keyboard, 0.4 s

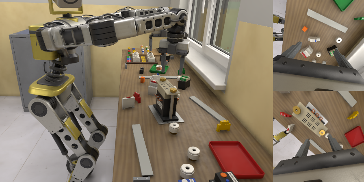R 153 268 859, 0 100 0, 93 0 -38, 62. L 153 277 1321, 0 100 0, 98 0 22, 110. Base. Camera 502, 1 39 92, 100 -3 0

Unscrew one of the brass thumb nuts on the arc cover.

R> d27 f10 s13 e8 x19
